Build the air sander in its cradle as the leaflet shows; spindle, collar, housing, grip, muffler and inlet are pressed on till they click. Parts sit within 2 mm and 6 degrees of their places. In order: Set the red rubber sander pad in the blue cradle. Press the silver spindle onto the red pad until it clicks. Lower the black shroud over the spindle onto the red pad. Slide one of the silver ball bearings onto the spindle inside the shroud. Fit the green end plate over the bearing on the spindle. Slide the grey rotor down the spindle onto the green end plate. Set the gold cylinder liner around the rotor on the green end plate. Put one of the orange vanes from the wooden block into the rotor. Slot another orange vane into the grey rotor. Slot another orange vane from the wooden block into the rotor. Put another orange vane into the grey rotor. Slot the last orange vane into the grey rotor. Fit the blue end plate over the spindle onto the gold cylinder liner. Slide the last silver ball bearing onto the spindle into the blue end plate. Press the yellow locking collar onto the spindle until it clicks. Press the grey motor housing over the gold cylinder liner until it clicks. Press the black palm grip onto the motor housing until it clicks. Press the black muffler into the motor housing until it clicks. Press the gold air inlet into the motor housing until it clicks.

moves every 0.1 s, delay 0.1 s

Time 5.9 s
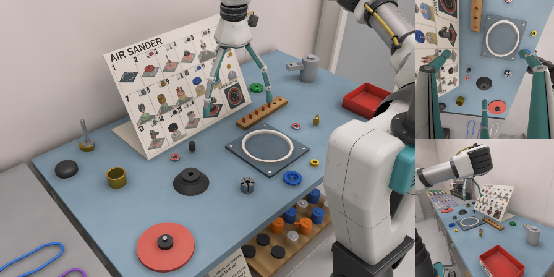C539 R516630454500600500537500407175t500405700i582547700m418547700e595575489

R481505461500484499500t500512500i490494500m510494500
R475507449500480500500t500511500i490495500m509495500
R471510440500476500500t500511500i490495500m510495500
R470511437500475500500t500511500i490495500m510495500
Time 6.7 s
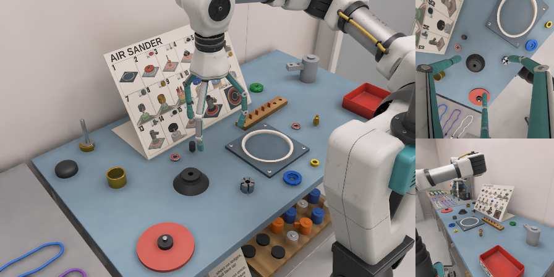C539 R501636422501600500573500432122t500433700i558534700m441534700e565576477

R469517435500474501500t500511500i490494500m510495500
R470519435500474501500t500511500i490494500m510494500
R469521435499474500500t500512500i490494500m510494500
R470524435499474500500t500512500i490494500m510494500
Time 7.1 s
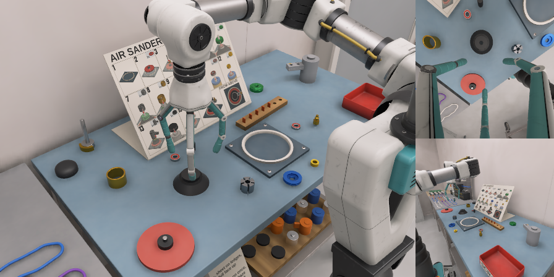C539 R492641402500600501590500456093t500448700i546526700m454527700e549578465

R471528437500474500500t500512500i490494500m510494500
R473532441500476501500t500512500i489494500m510494500
R478533451500480501500t500512500i489494500m511494500
R484532464500486501500t500506500i490494500m511494500
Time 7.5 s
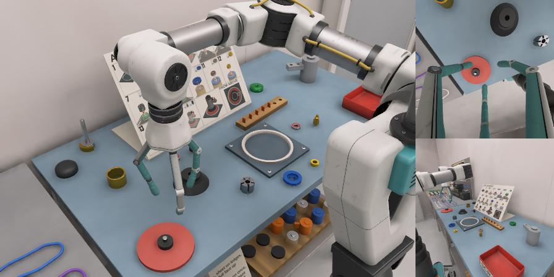C539 R483651383501600500599499483063t500463700i533519700m466520700e536584450

R490526479499491501500t500506500i495497500m505497500
R495521489t500502499
R499514495t500509498i492496498m507496498
R500510498t500501500i499499500m502499500
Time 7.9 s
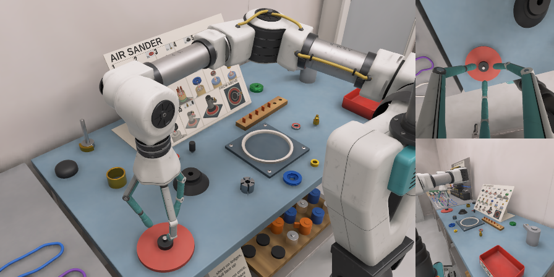C539 R479659376501600500600499493048t500471699i526515700m473516700e533588446

R501506499
R501504500i503502501
hold
hold
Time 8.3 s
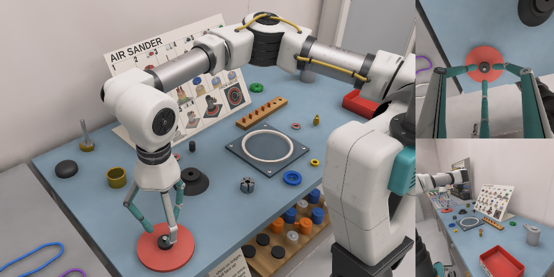C539 R479661375500600500600500493044t500471700i525514700m475514700e533589446

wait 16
R501500500
hold
hold
R500505498
R499511496
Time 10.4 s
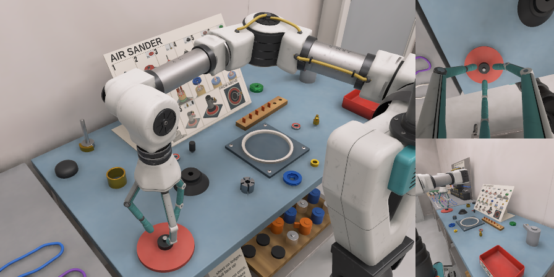C539 R479662376500600500600500493044t500471700i525514700m475514700e533589447

R499517496
R499519497t500503500i497498500m503498500
R500517498t500505500i495497500m505497500
R501514499t500505500
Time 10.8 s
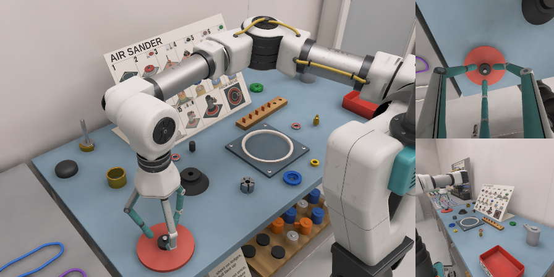C539 R479667375500600500600500493041t500473700i523514700m477513700e532592446

R501508499t500505500i495497500m505497500
Rt500505500i495497500m505497500
Rt500505500i499500500m505497500
Rt500502499i497498499m503498499
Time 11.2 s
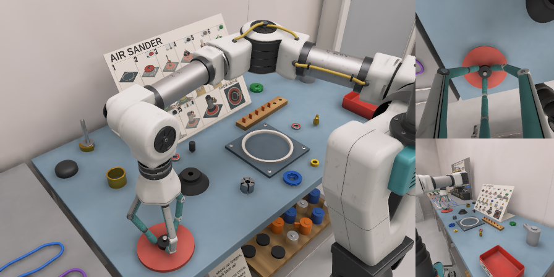C539 R479670375500600500600500493030t500479699i519511700m482510700e532593446

Rt500506498i491495497m508495497
Rt500510497i485491495m513492495
Ri487492495m513493495
Rt500507498i490494497m510495497
hold
R502492501
R504485504501498500500
R513477515500494500500
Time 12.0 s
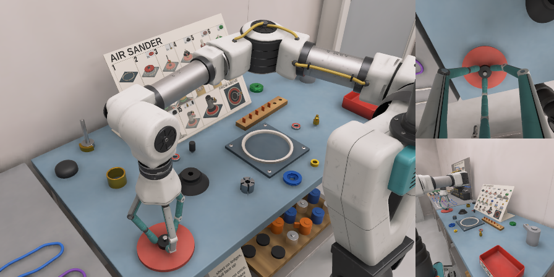C539 R479668375500600500600500493029t500479699i519511700m482510700e533592447

R523474527500490500500
R533474539500486500500i489493496m511494496
R540477548500483500500t500509497i487492496m512493496
R543481552500481500500t500510497i486492495m514493495
